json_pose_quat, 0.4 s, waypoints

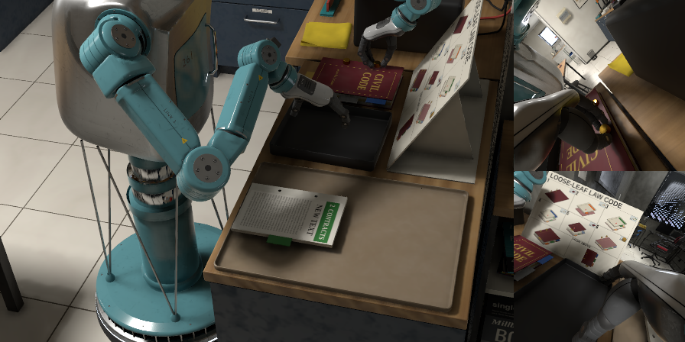R 443 -20 104, 1 33 -94, 100 -4 0, 96, tips 15 -12 123, 21 106 124, 4 106 125. L 510 324 46, 0 0 -100, 100 3 0, 15, tips 15 -31 124, 24 -61 125, 7 -60 125. Base. Camera 806 -1446 1143, -27 73 -63, 95 30 -5
{"right": {"position": [0.443, -0.020, 0.104], "rotation": [0.116, -0.709, -0.685, -0.121], "gripper": 0.096, "thumb": [0.015, -0.012, 0.123], "index": [0.021, 0.106, 0.124], "middle": [0.004, 0.106, 0.125]}, "left": {"position": [0.510, 0.324, 0.046], "rotation": [0.001, -0.696, -0.718, 0.003], "gripper": 0.015, "thumb": [0.015, -0.031, 0.124], "index": [0.024, -0.061, 0.125], "middle": [0.007, -0.060, 0.125]}, "base": [0.000, 0.000, 0.000]}

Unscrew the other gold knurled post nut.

{"left": {"position": [0.510, 0.325, 0.047], "rotation": [0.002, -0.566, -0.824, 0.000], "gripper": 0.000, "thumb": [0.016, -0.045, 0.120], "index": [0.023, -0.053, 0.123], "middle": [0.006, -0.054, 0.122]}}
